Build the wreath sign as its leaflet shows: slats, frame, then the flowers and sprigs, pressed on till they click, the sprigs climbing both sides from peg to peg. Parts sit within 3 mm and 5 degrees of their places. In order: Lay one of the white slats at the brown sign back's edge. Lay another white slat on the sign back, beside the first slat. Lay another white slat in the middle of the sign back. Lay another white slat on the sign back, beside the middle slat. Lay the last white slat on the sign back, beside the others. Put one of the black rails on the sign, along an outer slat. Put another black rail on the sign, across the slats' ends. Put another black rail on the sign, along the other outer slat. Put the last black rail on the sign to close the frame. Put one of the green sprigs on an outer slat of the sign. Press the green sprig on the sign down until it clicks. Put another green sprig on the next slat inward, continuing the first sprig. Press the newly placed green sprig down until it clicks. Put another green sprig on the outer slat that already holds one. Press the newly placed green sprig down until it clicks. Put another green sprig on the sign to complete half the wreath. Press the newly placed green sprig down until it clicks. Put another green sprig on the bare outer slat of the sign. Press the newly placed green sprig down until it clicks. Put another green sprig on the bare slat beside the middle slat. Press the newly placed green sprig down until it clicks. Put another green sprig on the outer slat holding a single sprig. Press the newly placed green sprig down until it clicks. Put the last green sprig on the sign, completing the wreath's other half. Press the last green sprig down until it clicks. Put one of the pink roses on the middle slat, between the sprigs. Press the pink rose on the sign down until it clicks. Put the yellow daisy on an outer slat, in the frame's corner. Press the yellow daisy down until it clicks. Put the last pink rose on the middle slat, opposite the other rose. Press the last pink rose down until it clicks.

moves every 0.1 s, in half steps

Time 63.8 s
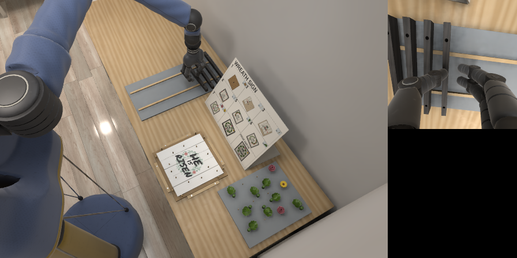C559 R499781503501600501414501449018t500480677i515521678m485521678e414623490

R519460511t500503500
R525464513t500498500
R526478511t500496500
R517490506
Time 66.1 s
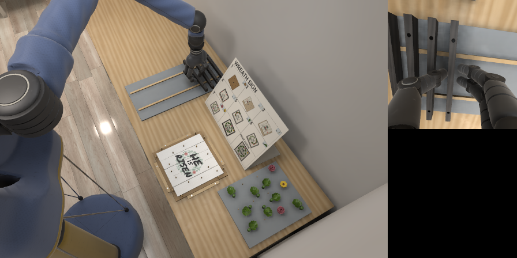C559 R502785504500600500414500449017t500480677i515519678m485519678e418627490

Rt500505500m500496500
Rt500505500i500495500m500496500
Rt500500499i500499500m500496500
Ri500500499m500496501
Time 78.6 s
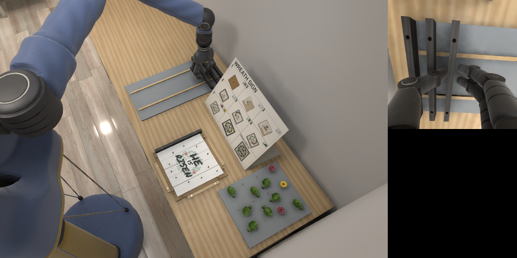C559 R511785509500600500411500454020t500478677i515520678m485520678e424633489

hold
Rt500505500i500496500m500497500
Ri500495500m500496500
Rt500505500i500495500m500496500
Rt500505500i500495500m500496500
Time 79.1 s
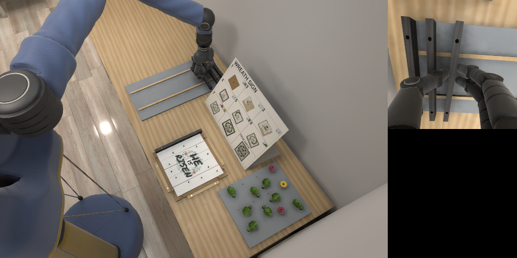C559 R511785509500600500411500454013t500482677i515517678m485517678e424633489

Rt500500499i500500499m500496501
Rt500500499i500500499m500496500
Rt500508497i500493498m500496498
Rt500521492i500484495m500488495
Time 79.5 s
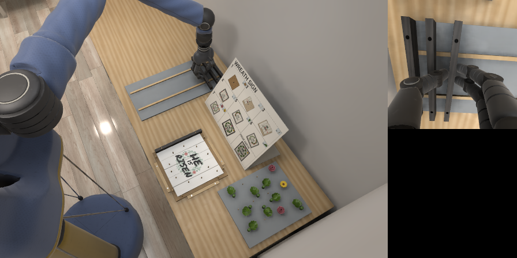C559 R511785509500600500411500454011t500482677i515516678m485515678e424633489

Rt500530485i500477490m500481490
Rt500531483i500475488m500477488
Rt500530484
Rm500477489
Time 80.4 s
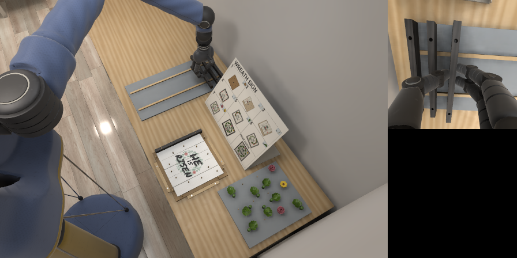C559 R511781509500600500411500454007t500485676i515515678m485515678e423630489

R459450466
R428470434e440470508
R434486398e451484506
R466494373e482498502
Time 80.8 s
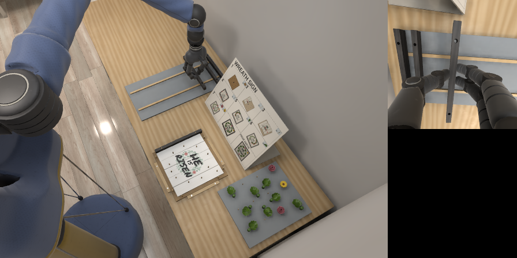C559 R500774497501600501411501454007t500485676i515515678m485515678e412622490

R498500361e515512499
R517498362e535516498
R526498361e551522495
R530498362e562520492
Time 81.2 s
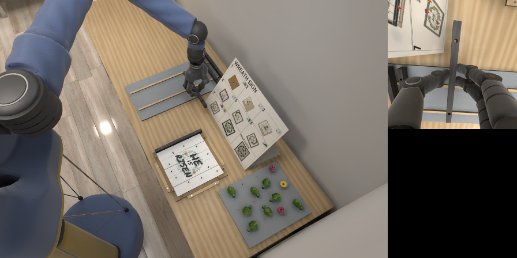C559 R503774468500600501411501454007t500485676i515515678m485515678e416624490

R529498364
R531494365
R532496363
R531496365
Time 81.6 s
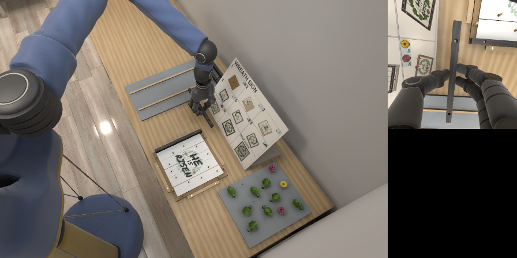C559 R509774440500600500411500454007t500485676i515515678m485515678e431628487

R531498365
R533496365
R533496365
R532498369t500528485i500474488e608528451
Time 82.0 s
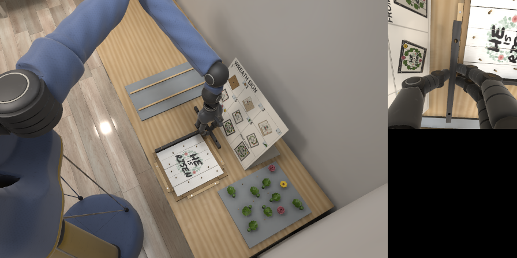C559 R517774412500600500411500454007t500485676i515515678m485515678e451635481

R524502383e598530450
R521508399e584530454
R516516425e563536461
R512518449
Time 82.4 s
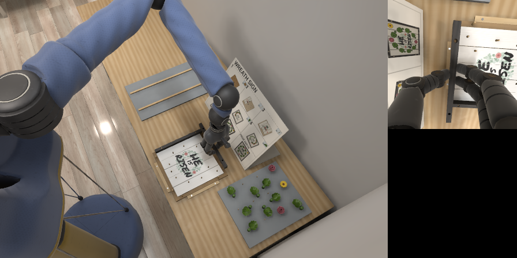C559 R522777391500600500411500454007t500485676i515515678m485515678e469640471

R505510474
R500500489
hold
hold
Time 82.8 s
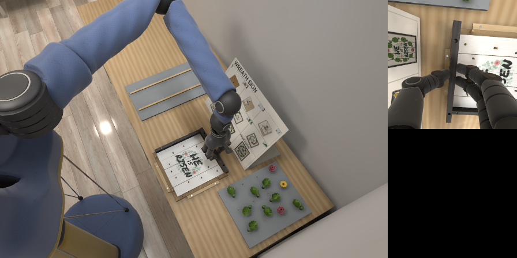C559 R522778387500600500411500454007t500485676i515515678m485515678e472643469

hold
hold
R502506501497500503500
R503514503495498507500
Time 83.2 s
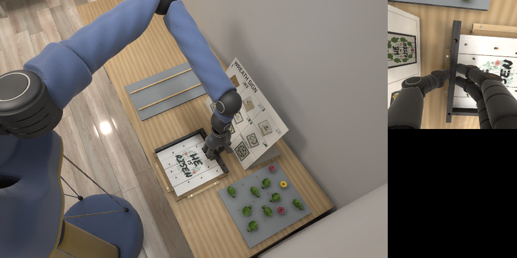C559 R523780388498600498411498454007t500485676i515515678m485515678e472643469

R502514501495498507500
R499508497
R497506497
R496506499
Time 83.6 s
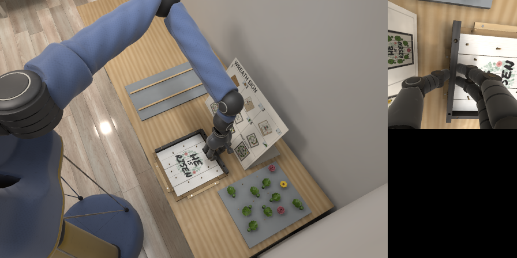C559 R523782388496600497412495454007t500485676i515515678m485515678e472645469

hold
hold
R501496498
hold
R499498497501500498500
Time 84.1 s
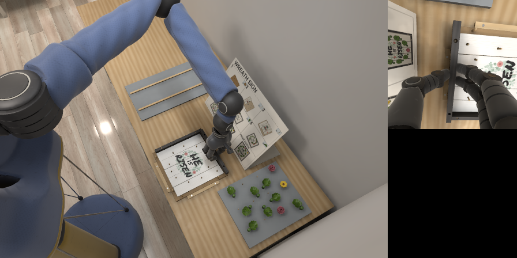C559 R523783388496600497412495454007t500485676i515515678m485515678e472646469

R497502497505500491500
R495506496507500486500
R495506496507500486500
R497506497505500491500
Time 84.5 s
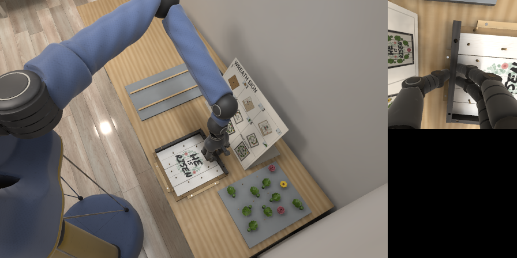C559 R522784388504600501412504453007t500485676i515515678m485515678e471646470

R499506497
R499508497t500528486i500473487m500476489
R502508501495500509500
R504506501491500518500
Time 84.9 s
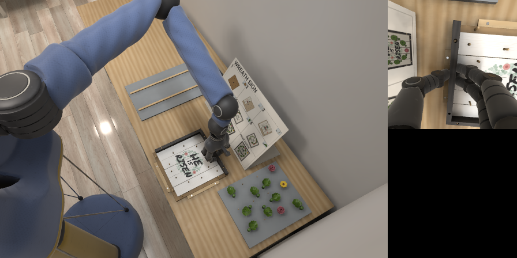C559 R523786388501600499411500453007t500485676i515515678m485515677e471648469

R504504499493500514500
R501498498
hold
hold
Rt500515494i500486495m500488495
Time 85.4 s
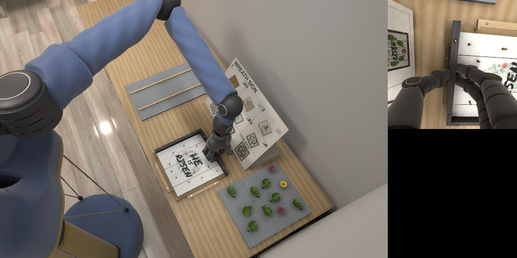C559 R523786388496600497412495454007t500485676i515515678m485515677e472648469

R499498497t500501500i500499500m500499500
Rt500499500i500501500m500501500
Rt500498500i500503500m500503500
Rt500497499i500503499m500503499
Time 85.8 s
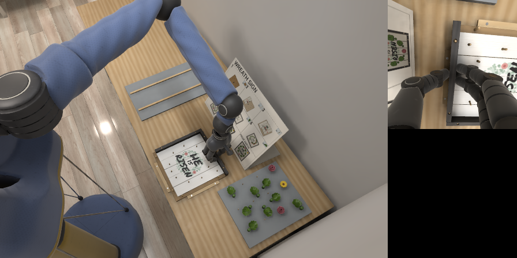C559 R523786388496600497412495454012t500482677i515517678m485517678e472648469

Rt500497500i500504500m500504500
Rt500497500
Rt500498500m500501500
Ri500502500m500501500
Ri500502500
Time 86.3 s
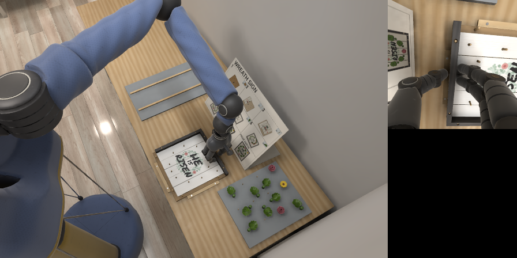C559 R523787388496600497412495454019t500479676i515521678m485520678e472648469

R499484497
R499458497i500501500
R493440514i500499500
R482432545t500499500
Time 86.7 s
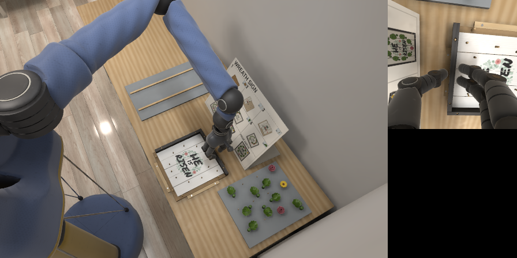C559 R522778390496600497412495454020t500479676i515521678m485520678e471643470

R471446577i500499500
R461472605501500498500
R457492621
R457498623503500499500
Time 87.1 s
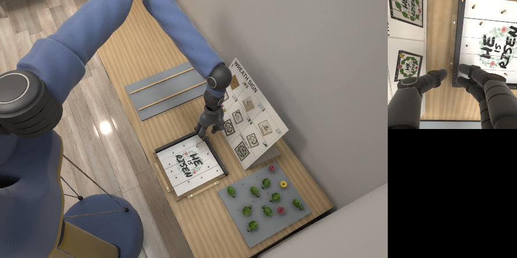C559 R515773413497600497411497454020t500478676i515521678m485520678e452634480

R459498621503500499500
R457498621503500499500
R460498624
R466496626503500497500
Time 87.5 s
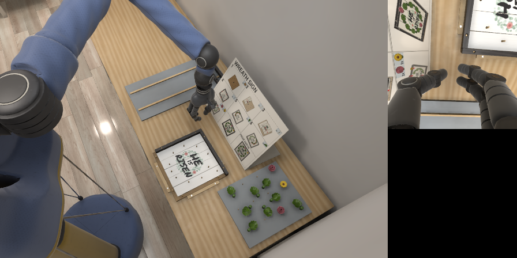C559 R507773439498600499411498454020t500478676i515521678m485520678e432629487

R477496625e433478515
R485498626e452482509
R497498628e464490506
R508498628501500498500e480492503
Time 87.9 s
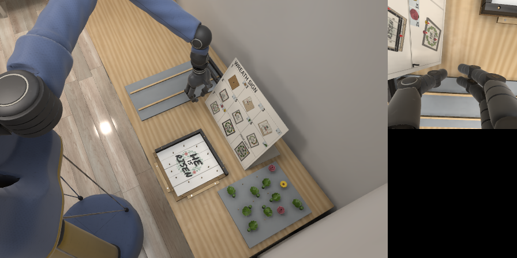C559 R505773466499600499411499454020t500478676i515521678m485520678e419624490

R517496625e496500501
R528496625e513504498
R536498619503500499500
R546494616
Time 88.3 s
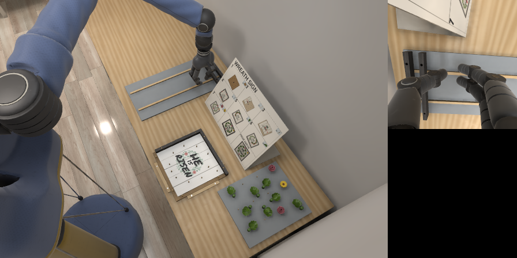C559 R511773493500600499411499454020t500478676i515521678m485520678e420624489

R546496603
R543496589
R534496572
R526496554
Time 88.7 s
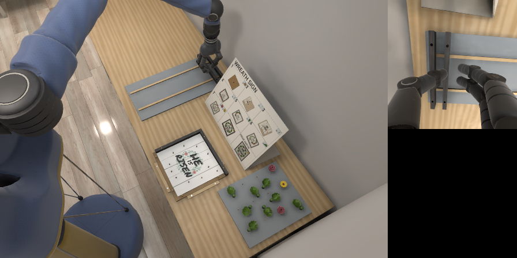C559 R520773511499600499411499454020t500478676i515521678m485520678e429626488

R516496533
R505494515
R499494502
hold
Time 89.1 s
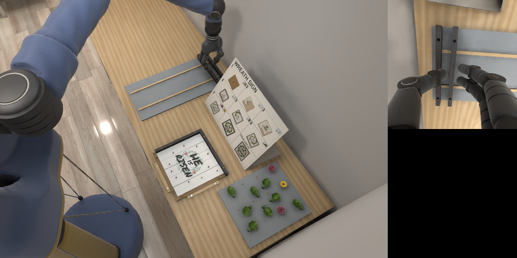C559 R521773515500600500411500454020t500478676i515521678m485520678e432627487

hold
R497514497
R493532495
R493542495
